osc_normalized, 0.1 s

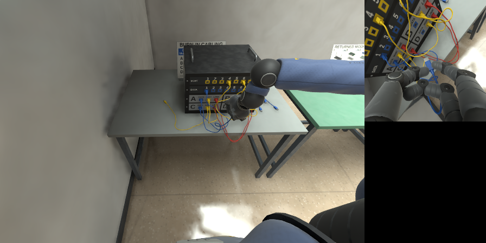R 656 -415 1020, 58 -15 -80, -79 -33 -51, 0, tips 0 -2 170, 15 24 176, -15 -24 119. Base. Head -14 46. Camera 133 -28 1578, 67 -16 -72, -24 -97 0

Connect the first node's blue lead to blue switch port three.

[0.068, 0.014, 0.014, -0.114, 0.012, 0.103, 1.00, 0.000, 0.000, 0.000, 0.000, 0.000, 0.000, 0.000, 0.000, 0.000, 0.000, 0.000, 0.000, 0.000, 0.000]
